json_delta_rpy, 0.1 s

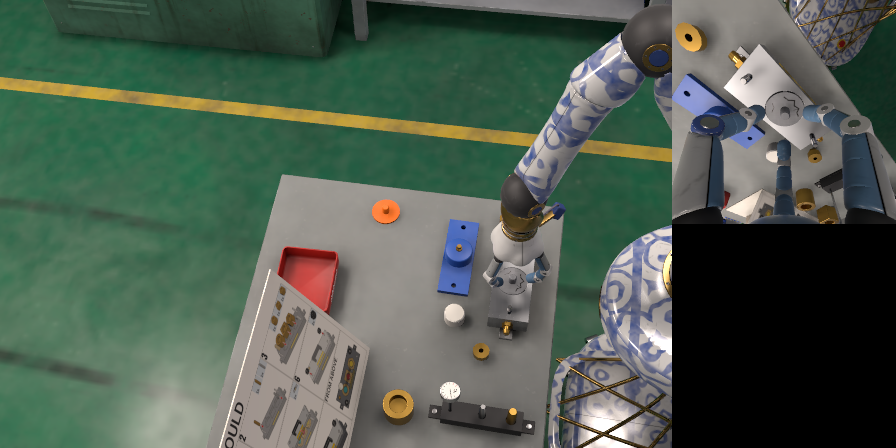R 381 -17 82, -1 0 -100, -28 96 0, 49, tips 0 -33 146, 28 17 147, -28 16 146. Base. Camera 417 793 1558, 17 -50 -85, -98 -19 -9

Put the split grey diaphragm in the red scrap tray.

{"arm": {"position": {"x": -0.1, "y": 0.0, "z": -2.6}, "grip": 0.33, "thumb": {"thumb_x": 0.0, "thumb_y": 1.8, "thumb_z": 0.1}, "index": {"index_x": -2.5, "index_y": -1.8, "index_z": 0.1}, "middle": {"middle_x": 1.4, "middle_y": -1.3, "middle_z": 0.0}}}
